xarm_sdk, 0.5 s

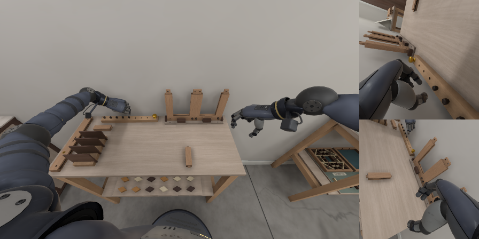R 480 -171 231, 0 0 -100, 54 84 0, 56, tips 15 11 125, 23 82 126, 6 82 125, -10 40 66, -22 39 59. L 607 466 80, 50 -1 -86, 6 100 2, 10, tips 15 -29 124, 15 -65 125, 6 -44 74, -10 -40 66, -21 -39 60. Base. Head 12 47. Camera 128 17 618, 67 14 -73, 21 -98 0
right.set_servo_cartesian([480.1, -171.2, 231.5, 180.0, 0.0, 147.6])
right.set_gripper_position(495)
right.move_thumb(15.1, 11.3, 124.7)
right.move_index(23.4, 82.0, 125.6)
right.move_middle(6.5, 82.3, 125.4)
right.move_ring(-9.8, 39.9, 65.8)
right.move_little(-21.6, 39.5, 59.3)
left.set_servo_cartesian([606.7, 466.2, 80.2, 178.8, 30.2, 176.2])
left.set_gripper_position(90)
left.move_thumb(15.4, -28.9, 124.2)
left.move_index(15.5, -64.7, 125.0)
left.move_middle(6.3, -43.6, 74.2)
left.move_ring(-9.9, -40.0, 65.8)
left.move_little(-21.4, -38.8, 59.6)
base.move(0.0, 0.0, 0.0)
head.move(12.0, 47.0)

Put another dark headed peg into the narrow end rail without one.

right.set_servo_cartesian([479.9, -171.6, 231.5, 180.0, 0.0, 147.6])
right.set_gripper_position(499)
right.move_thumb(15.2, 10.8, 124.7)
right.move_index(23.4, 82.4, 125.6)
right.move_middle(6.5, 82.6, 125.4)
right.move_ring(-9.9, 40.0, 65.6)
right.move_little(-21.4, 39.3, 58.8)
left.set_servo_cartesian([608.5, 468.3, 74.2, 179.8, 30.1, 177.7])
left.set_gripper_position(91)
left.move_thumb(15.5, -28.7, 124.3)
left.move_index(15.0, -65.0, 125.0)
left.move_middle(6.1, -43.8, 73.9)
left.move_ring(-9.9, -40.0, 65.9)
left.move_little(-21.2, -38.8, 59.6)
head.move(12.1, 47.0)
